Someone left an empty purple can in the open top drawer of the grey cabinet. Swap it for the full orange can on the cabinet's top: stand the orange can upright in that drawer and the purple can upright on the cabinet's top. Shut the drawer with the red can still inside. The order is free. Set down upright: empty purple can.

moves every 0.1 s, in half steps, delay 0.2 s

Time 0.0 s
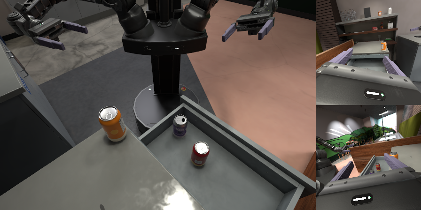C549 R419565386592507462461502408110e375549494 L564572385438507422427534560110e594502491

hold
R500498500
R500496496502502502500
R501494492506504503500
R502490486507506505500
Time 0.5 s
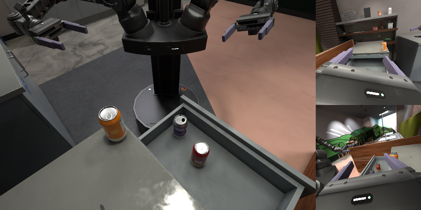C549 R419565386592507461461502408110e375549494 L564572385438507422427534560110e594502491

R505486478511508507500
R505482472515510510500
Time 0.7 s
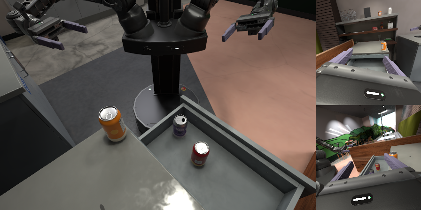C549 R419564385591509460459504409110e375546493 L564572385438507422427534560110e594502491

R508480469517512512500
R509478463517514512500
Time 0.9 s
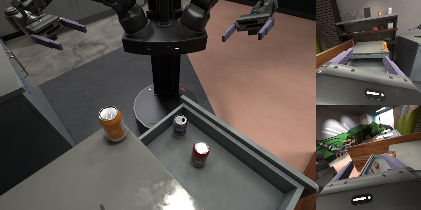C549 R420563382589514458456507410110e376541492 L564572385438507421427534560110e594502491

R513478457519518512500e526424483
R518478454520520515500
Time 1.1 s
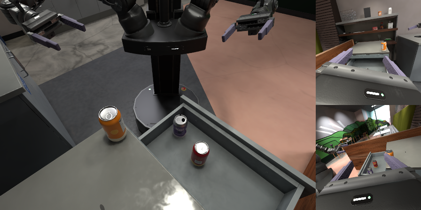C549 R421561378587521455452511413110e378534491 L564572385438507421427534560110e594502491

R522480450522522517500
R527482447522524517500
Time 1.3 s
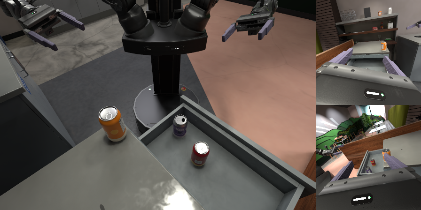C549 R422558373582529451445515418110e382525488 L564572385438507421427534560110e594502491

R531488445520526517500
R535492444520526515500
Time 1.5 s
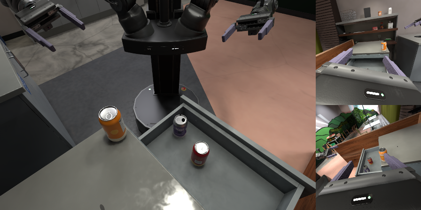C549 R425556367576539447438518424110e387516485 L564572385438507421427534560110e594502491

R539500444518528514500e576422459
R543506445516528516500
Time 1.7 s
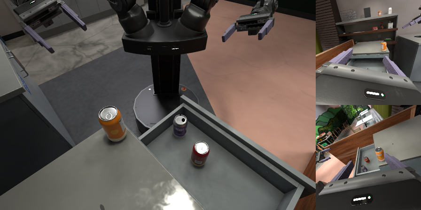C549 R428555361568548444429520432110e393507481 L564572385439507421427534560110e594502491

R545516447516530516500
R545524449514530516500
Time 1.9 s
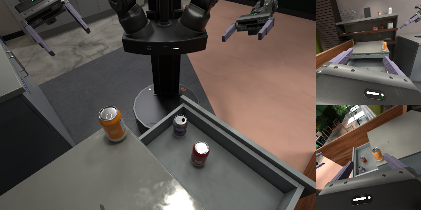C549 R433556355559555441422521441110e403499476 L564572385439507421427534560110e594502491

R544530453512528516500
R542538457510528515500
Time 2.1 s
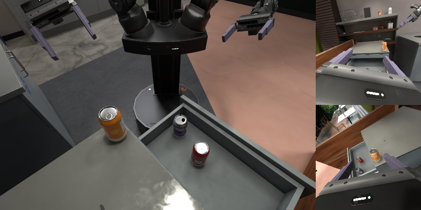C549 R438557349548562439414519452110e413492471 L564572385439507421427534560110e594502491

R539544462506526513500
R534546468505524513500e581486460
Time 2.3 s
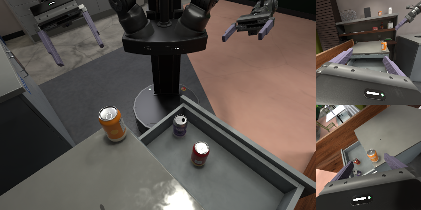C549 R443561344538568437409516462110e424488465 L564572385439507421427534560110e594502491

R529548473505524513500e577492461
R525550479505522511500
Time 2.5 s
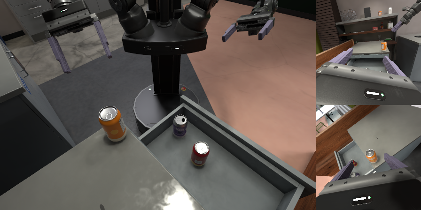C549 R447566340529571436405512471110e433486461 L564572385439507421427534560110e594502491

R520548484503518510500
R518544488501516508500
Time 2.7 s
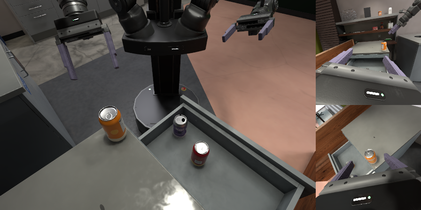C549 R450572337520574435402508480110e442486456 L564572385439507421427534560110e594502491

R513538492499514508500
R509534495499512506500
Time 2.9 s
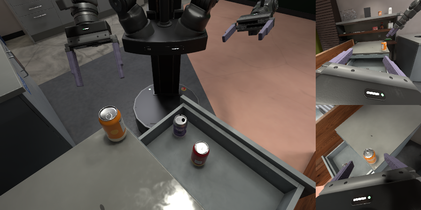C549 R453577335512575435401505487110e449487453 L564572385439507421427533560110e594502491

R506526497500508504500
R504518498500506504500
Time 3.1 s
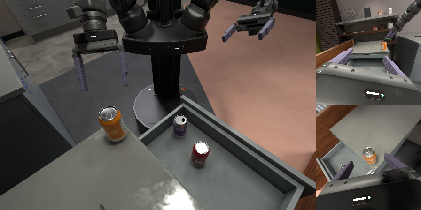C549 R454582334507575435400502492110e454488451 L564572385439507421427533560110e594502491

R500510500
R500504502
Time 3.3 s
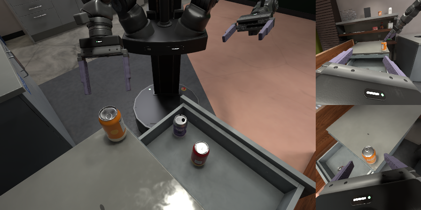C549 R455584333504575434400501495110e457488449 L564572385438507421427533560110e594502491

R498500502
hold
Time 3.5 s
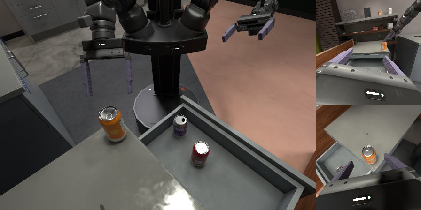C549 R455585333503575434400500496110e458488449 L565572385438507421427533560110e594502491

hold
hold
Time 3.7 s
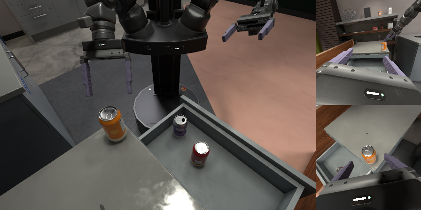C549 R455585333503575434400500495110e458488449 L564572385438507422427533560110e594502491

hold
R498498502
hold
R498498502
hold
R498498502
R498500502500500500486
R499512492
R499528476
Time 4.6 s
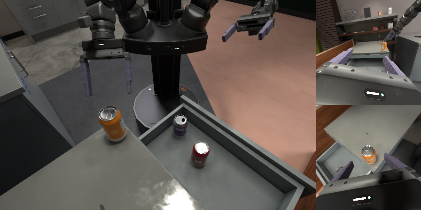C549 R455585333503575434400500495110e458488449 L564572385438507422427533560110e594502491

R497542461
R498550453
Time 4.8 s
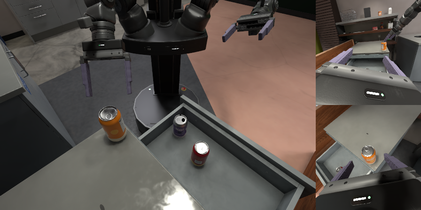C549 R455587331503575434400500496108e458490445 L564572385438507421427534560110e594502491

R498552451500500498500
R499548456500500498460
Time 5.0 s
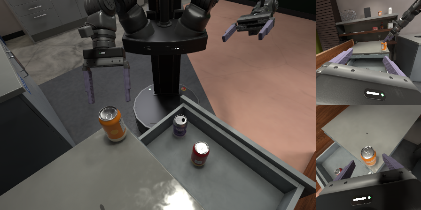C549 R455592327503576435400500496096e457493438 L565572385439507421427533560110e594502491

R500538466
R499526476
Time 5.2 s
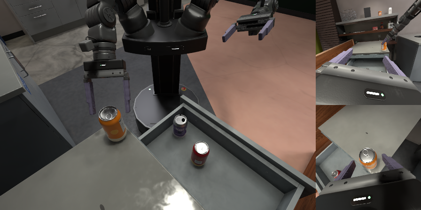C549 R455598321503576435400500496092e456497432 L564572385439507421427533560110e594502491

R499514488
hold
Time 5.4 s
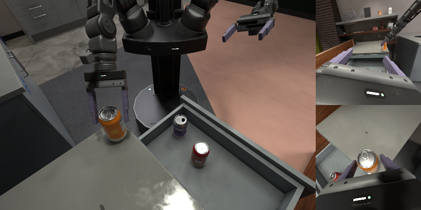C549 R455602317503576435400500496074e456500428 L564572385438507421427533560110e594502491

R498500502
hold
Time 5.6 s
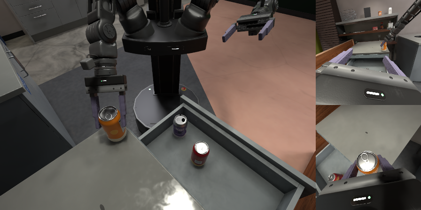C549 R455603316503576435400500496066e455500427 L564572385438507421427533560110e594502491

R500500502
R511492507500498500500
R530480516500496500500
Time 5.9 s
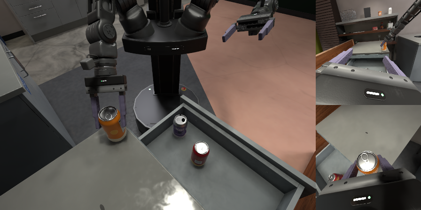C549 R455603316503576435400500496066e455500427 L564572385438507422427533560110e594502491

R554468521498492500500
R575460525498488500500
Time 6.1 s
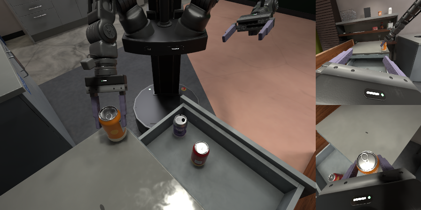C549 R457603317504576435400500495066e457499429 L564572385438507422427533560110e594502491

R589474527500488500500
R596492526500488500500
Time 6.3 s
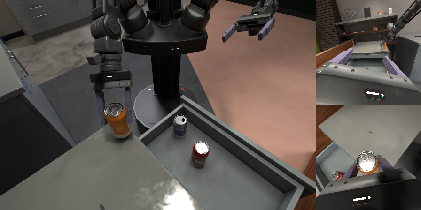C549 R464599320506576435400500491066e460497433 L564572385438507422427533560110e594502491

R586526523500486500500
R572556521500486500500
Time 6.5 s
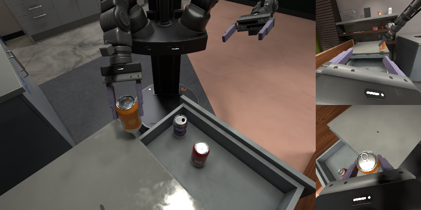C549 R474597322509576435401500486066e466496435 L564572385438507421427533560110e594502491

R552578516500486500500 L498498502
R539588513500486500500
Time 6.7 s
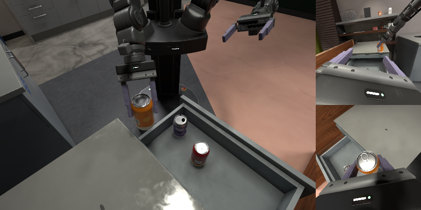C549 R484602324512576436402500481066e466498433 L565572385438507422427533560110e594502491

R527594509500486498500e446548431
R519594506498486498500e446558429
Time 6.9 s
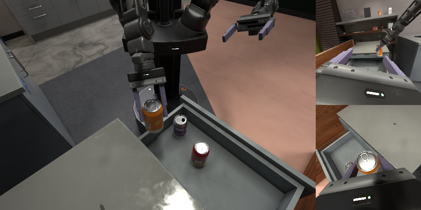C549 R489611326515576437403499476066e462502426 L565572385438507421427533560110e594502491

R516592504498486498500e450564433
R512588501500486498500e457570440
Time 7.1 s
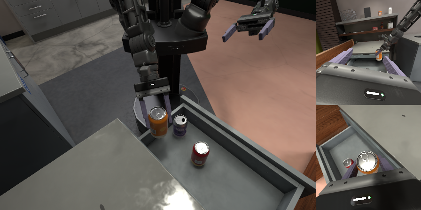C549 R492623326518576438404499471066e457509418 L565572385438507421427533560110e594502491

R508588499500486498500e462576445
R508586497498488498500
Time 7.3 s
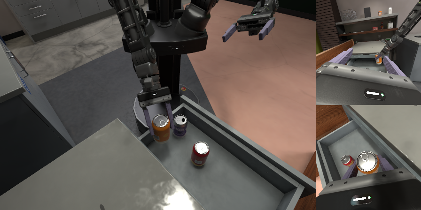C549 R494633327522576439406500466066e453516412 L565572385438507421427533560110e594502491

R506580497498488500500
R504574497498488500500
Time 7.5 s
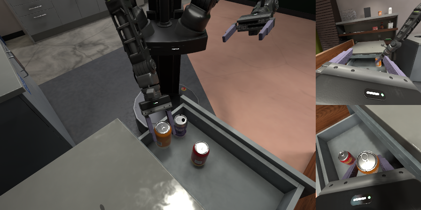C549 R496643326525576440408500461066e450525406 L565572385438507421427533560110e594502491

R502558498500492498500
R500538498500496498500
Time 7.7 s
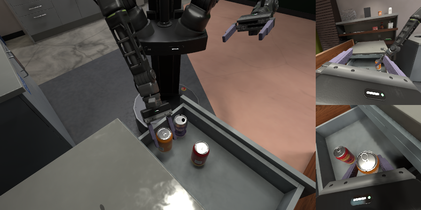C549 R497652326528576441410499457066e448533402 L565572385438507421427533560110e594502491

R498518498498496500500
hold
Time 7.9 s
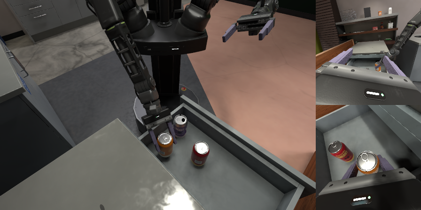C549 R497659325530576442411500455066e446538401 L565572385438507422427533560110e594502491

R498496502500500500500
hold
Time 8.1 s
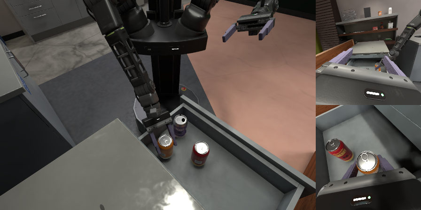C549 R497661325530575442411500454066e445539400 L565572385438507422427533560110e594502491

hold
R498506502
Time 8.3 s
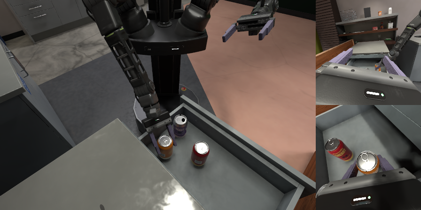C549 R497660325530576442411500454066e446539400 L565572385438507422427533560110e594502491

R498512502
R500512502
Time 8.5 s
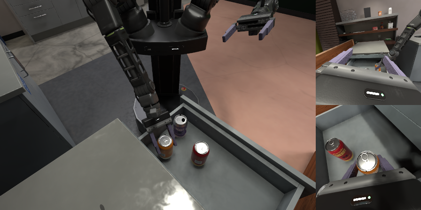C549 R497661325530576442411500454066e446539400 L565572385438507422427533560110e594502491

R500508502500500500516
hold
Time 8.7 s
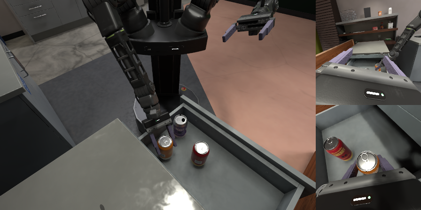C549 R497663325530576442411500454066e445541400 L565572385438507422427533560110e594502491

hold
hold
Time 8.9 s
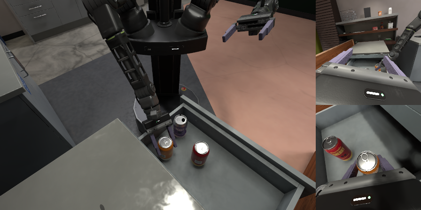C549 R497663325530576442411500454066e446542400 L565572385438507421427533560110e594502491

hold
hold
